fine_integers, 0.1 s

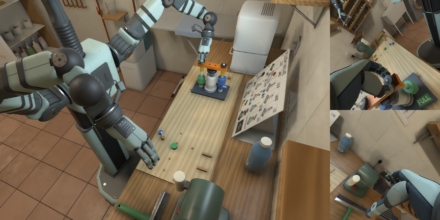R 538 -187 418, 0 0 -100, 100 0 0, 81, tips 13 -10 103, 18 89 104, 3 90 105, -11 90 102. L 361 486 210, 0 0 -100, -28 96 0, 21, tips 12 -21 104, 20 -54 105, 5 -55 105, -8 -35 47. Base. Camera 786 -354 883, -44 50 -75, 81 57 -9
53755,-18727,41777,-22207,-22216,32,8060,1253,-1034,10329,1775,8898,10427,330,8962,10528,-1055,8989,10218,36055,48562,21023,4457,-31065,-58,2067,1157,-2116,10405,1953,-5378,10513,471,-5509,10516,-817,-3545,4720,0,0,0

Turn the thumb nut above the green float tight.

53734,-18738,41789,-22213,-22220,34,8060,1251,-1032,10330,1776,8896,10428,329,8961,10529,-1056,8988,10219,36266,48528,21040,-2918,-31248,-49,574,1320,-4575,9522,1767,-4045,10038,456,-4281,10009,-815,-3549,4712,1,4,2
